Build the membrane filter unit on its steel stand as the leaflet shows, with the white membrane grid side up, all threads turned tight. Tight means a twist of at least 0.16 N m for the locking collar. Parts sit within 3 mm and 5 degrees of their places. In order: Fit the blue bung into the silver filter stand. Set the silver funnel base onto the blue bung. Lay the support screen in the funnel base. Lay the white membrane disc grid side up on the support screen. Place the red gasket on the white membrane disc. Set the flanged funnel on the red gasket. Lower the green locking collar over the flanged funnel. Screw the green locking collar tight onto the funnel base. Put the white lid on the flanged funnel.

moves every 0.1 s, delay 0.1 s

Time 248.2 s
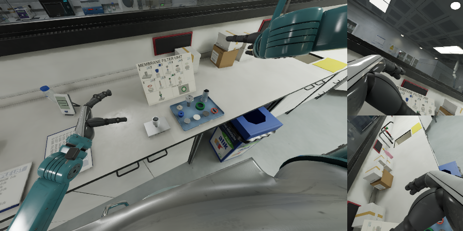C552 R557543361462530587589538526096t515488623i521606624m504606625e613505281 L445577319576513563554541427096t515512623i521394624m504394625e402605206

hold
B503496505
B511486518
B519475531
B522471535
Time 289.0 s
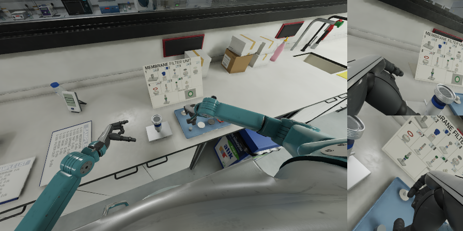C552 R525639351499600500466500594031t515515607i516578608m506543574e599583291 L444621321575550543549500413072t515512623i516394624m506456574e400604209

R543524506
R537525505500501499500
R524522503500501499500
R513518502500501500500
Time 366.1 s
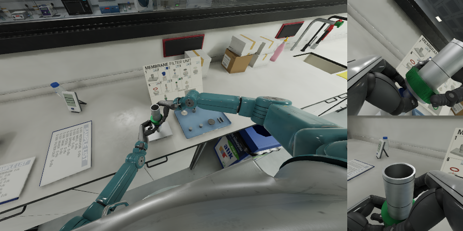C552 R475627345446577466447500585062t516506625i522583625m504583625e578576311 L473637342576502564565501424010t515471625i515437626m507455564e432612230

R501503496500525500500
R501503495500529500500 Lt501494499m500500501
R501503495500536500500
R501503495500541500500
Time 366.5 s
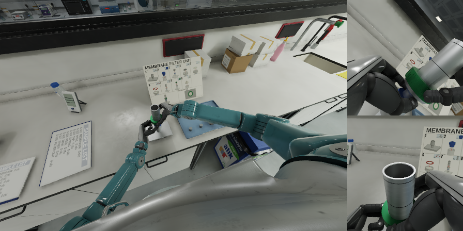C552 R475627344437577489483500599062t515507625i522583625m504583625e579587302 L473637342576502565565501424010t515471624i515437626m506455565e432612230

R500503495500542500500
R500502495500542500500t499513499e452532470
R499502495500542500500e445523475
R498502495500543500500e440516478
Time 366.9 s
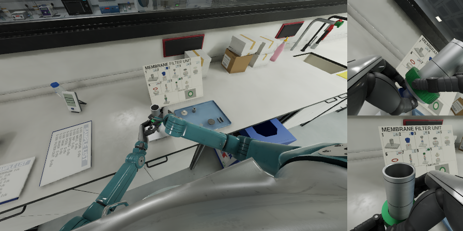C552 R476627344441576526541500591062t515506625i522583625m504583625e565603288 L473637342576502565565501424010t515471624i515436626m507455565e432612230

R497503495500542499500e436508481
R497502496500536499500e444501486
R498502497500528499500e458495494
R499502498500517499500
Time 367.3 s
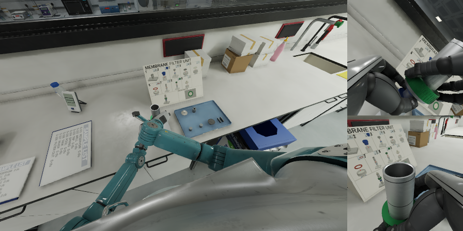C552 R475627343463576553582500557062t515506624i522583625m504583625e541607280 L473637342576502565565501424010t515471624i515436626m507455565e433612230

hold
R500502499
hold
Rt499512500i499493500
R500501499t500505500i500497500m500498500
Rt500499500i500501500m500501500
R500501500t500499500
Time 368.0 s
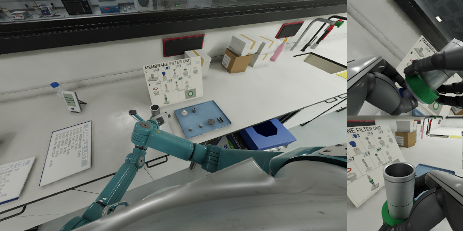C552 R475627343469576557588499548064t515505624i522584625m504584625e535606280 L473637342576502565565501424010t515471624i515437626m507455565e432612230

Rt500499500i500502500m500502500
R500500500500494500500t500498500i500502500m500502500
R501500501500485500500t500496500i500504500m500504500e524502506
R503500503500474500500t500496500i500506500m500507500
R504500505500464500500t500499500i499505500
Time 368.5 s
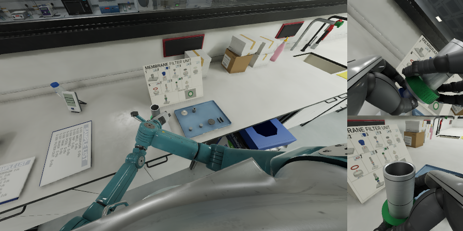C552 R475627343458576549576499565073t515501624i522589625m504588625e544607282 L473637342576502565565501424010t515471624i515437626m507455565e433612230

R503500504500459500500e563492519
R502499504500457500500m500501500e562483524
R501499504499456500500e557475527
R501499505499456500500e549467529
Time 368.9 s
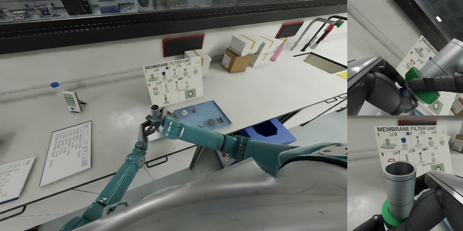C552 R475627344440577521532499595075t515501624i521591625m504592625e563604288 L473637342576502565565501424010t515471624i515437626m507455565e432612230

R500499505500457500500e538461532
R500498505500459501500e526456535
R500498505499464501500
R500498505499472501500e504457532
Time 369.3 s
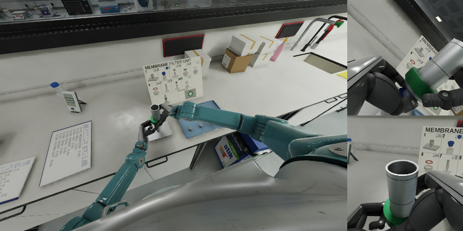C552 R475627343439577483472500596075t515502624i521592625m504592625e579588301 L473637342576502565565501424010t515471624i515437626m507455565e432612230

R500498504500477500500
R500499505500479500500e492472521
R499499505500479500500e487489512
R498499503500479500500e484503505
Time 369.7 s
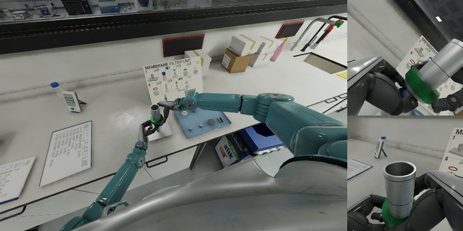C552 R475627344448577463442500581075t515502624i521592625m504592625e579573312 L473637342576502565565501424010t515471624i515437626m507455565e433612230

R498498501500483500500
R498499499500491501500
hold
hold
